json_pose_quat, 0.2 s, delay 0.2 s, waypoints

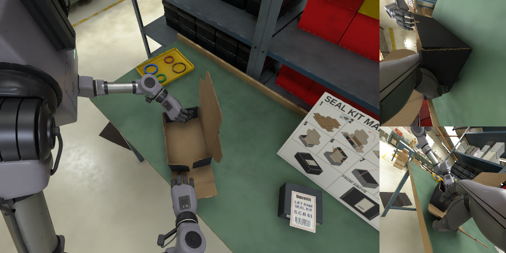R 244 -233 72, 4 46 -89, 8 88 46, 51, tips 15 13 124, 23 79 125, 5 79 126, -14 79 121, -35 80 110. L 356 100 30, 72 2 -69, 3 100 6, 4, tips 12 -37 123, 21 -55 124, 5 -56 124, -12 -56 121, -30 -54 109. Base. Camera 275 -452 841, 8 52 -85, 96 -26 -6
{"right": {"position": [0.244, -0.233, 0.072], "rotation": [0.009, 0.043, 0.970, 0.239], "gripper": 0.051, "thumb": [0.015, 0.013, 0.124], "index": [0.023, 0.079, 0.125], "middle": [0.005, 0.079, 0.126], "ring": [-0.014, 0.079, 0.121], "little": [-0.035, 0.080, 0.110]}, "left": {"position": [0.356, 0.100, 0.030], "rotation": [0.393, 0.025, 0.919, 0.021], "gripper": 0.004, "thumb": [0.012, -0.037, 0.123], "index": [0.021, -0.055, 0.124], "middle": [0.005, -0.056, 0.124], "ring": [-0.012, -0.056, 0.121], "little": [-0.030, -0.054, 0.109]}, "base": [0.000, 0.000, 0.000]}

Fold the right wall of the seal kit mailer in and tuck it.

{"right": {"position": [0.252, -0.241, 0.062], "rotation": [0.010, 0.042, 0.969, 0.243], "gripper": 0.049, "thumb": [0.015, 0.016, 0.124], "middle": [0.005, 0.079, 0.125]}, "left": {"position": [0.356, 0.099, 0.024], "rotation": [0.400, 0.027, 0.916, 0.021], "gripper": 0.001, "thumb": [0.019, -0.068, 0.108], "index": [0.020, -0.041, 0.118], "middle": [0.005, -0.050, 0.121], "ring": [-0.012, -0.050, 0.120], "little": [-0.030, -0.052, 0.108]}}
